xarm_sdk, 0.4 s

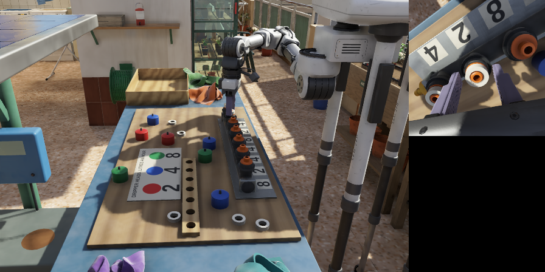R 519 -53 107, 0 0 -100, 23 97 1, 46. Base. Camera 576 1125 548, 3 -91 -42, -100 -3 0
arm.set_servo_cartesian([518.8, -52.8, 107.1, 179.7, 0.2, 166.6])
arm.set_gripper_position(353)
base.move(0.0, 0.0, 0.0)

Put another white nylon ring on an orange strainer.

arm.set_servo_cartesian([552.6, -65.3, 111.7, 179.6, 0.1, 166.5])
